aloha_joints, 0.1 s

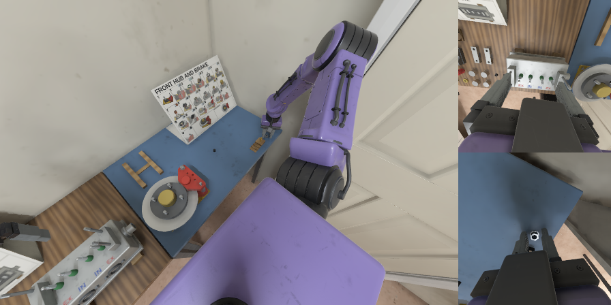R joints 149 51 -35 98 -23 -34 32, 331 -588 16, 0 0 -100, -80 -60 0, 29. L joints 164 -7 -10 115 28 -60 0, 448 286 244, 0 0 -100, 0 -100 0, 94. Torso joints 757. Base. Head -46 56. Camera 100 -51 661, 39 -40 -83, -72 -70 0
[2.858, -0.120, -0.179, 2.002, 0.491, -1.041, 0.002, 1.00, 2.600, 0.892, -0.608, 1.716, -0.398, -0.585, 0.558, 0.31, 0.757, 0.000, 0.000, 0.000, -0.800, 0.982]

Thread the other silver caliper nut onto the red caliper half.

[2.858, -0.120, -0.180, 2.002, 0.491, -1.040, 0.002, 1.00, 2.599, 0.892, -0.607, 1.715, -0.398, -0.585, 0.558, 0.09, 0.757, 0.000, 0.000, 0.000, -0.798, 0.981]
